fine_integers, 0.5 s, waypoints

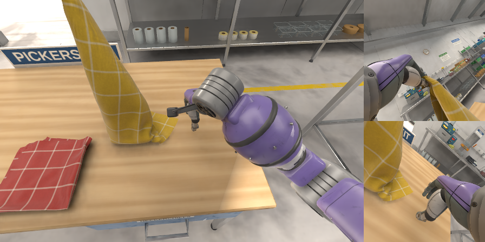R 485 -64 893, 1 0 -100, 100 7 1, 49, tips 15 15 124, 21 79 125, 4 79 125, -13 80 121. L 556 180 1205, 68 -49 -54, -44 32 -84, 0, tips 14 -44 125, 22 -51 126, 4 -47 125, -13 -47 122. Base. Head -5 52. Camera 165 -6 1296, 61 -5 -79, -9 -100 0
48474,-6439,89342,21364,23018,97,4935,1506,1480,12405,2081,7904,12530,393,7927,12515,-1267,8012,12130,55642,18000,120516,-11069,21670,-11802,0,1374,-4405,12507,2188,-5086,12585,420,-4708,12526,-1296,-4694,12179,0,0,0,-859,9079

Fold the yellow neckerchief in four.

48690,-6257,89342,21372,22995,143,5139,1506,1280,12405,2081,8004,12530,384,7973,12510,-1267,8112,12130,55660,18003,120560,-11003,21552,-11941,52,2027,-8668,10102,1806,-2423,11154,521,-3467,11786,-1295,-4688,12180,0,11,0,-888,9065
